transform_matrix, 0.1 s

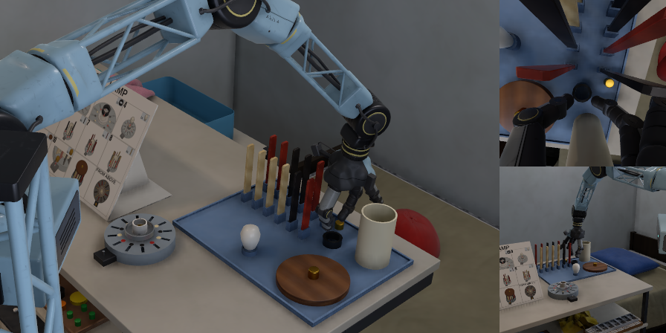R 666 -566 78, 7 11 -99, 77 -64 -2, 30, tips 0 -28 176, 30 122 159, 0 26 178, -30 122 159. Base. Camera -799 -397 1053, 86 2 -51, 5 -100 5
matrix: 0.638 0.767 0.065 0.666 0.759 -0.642 0.108 -0.566 0.125 -0.019 -0.992 0.078; gripper: 0.030; thumb: 0.000 -0.028 0.176; index: 0.030 0.122 0.159; middle: 0.000 0.026 0.178; ring: -0.030 0.122 0.159
base: 0.000 0.000 0.000

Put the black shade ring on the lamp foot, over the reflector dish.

matrix: 0.638 0.767 0.071 0.667 0.760 -0.642 0.102 -0.566 0.124 -0.011 -0.992 0.062; gripper: 0.031; index: 0.030 0.126 0.156; ring: -0.030 0.126 0.156
